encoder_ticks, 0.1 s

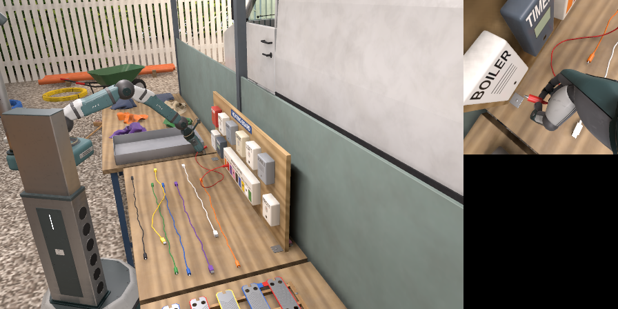R joints 51 64 71 18 108, 537 -546 99, 78 -5 -63, -56 -52 -65, 3, tips 18 33 107, 18 57 108, 7 44 63. Torso joints 707. Base. Camera -1431 -1187 964, 89 21 -40, 21 -98 -4
2629,2779,2859,2248,3276,3,18,33,107,18,57,108,7,44,63,707,0,0,2048

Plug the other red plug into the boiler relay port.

2633,2779,2827,2322,3369,0,18,37,104,19,52,105,7,45,63,707,0,0,2048
